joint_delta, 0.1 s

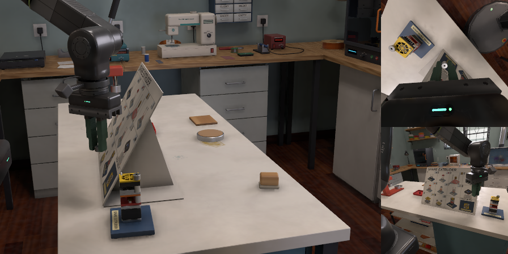R joints 32 37 83 0 61 -86, 455 -322 152, 0 1 -100, -81 59 0, 15. Torso joints 444. Base. Camera 504 -1413 519, 14 95 -29, 99 -15 -2

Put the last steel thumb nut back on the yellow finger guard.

R514530447494521246485 B500500500
